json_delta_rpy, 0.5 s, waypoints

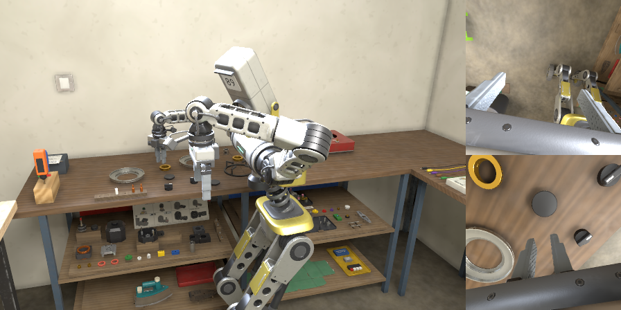R 369 -475 110, 0 0 -100, -71 70 0, 22. L 321 346 344, 0 0 -100, 0 -100 0, 110. Base. Camera 488 1279 789, -24 -90 -35, -97 26 1

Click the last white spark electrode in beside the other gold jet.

{"right": {"position": {"x": 164.7, "y": 100.0, "z": -22.3}, "rotation": {"roll": 0.1, "pitch": -0.2, "yaw": 14.5}}, "left": {"position": {"x": 0.1, "y": 0.0, "z": -0.1}}, "base": {"forward": -0.3, "left": 0.0, "turn_left": 0.0}}
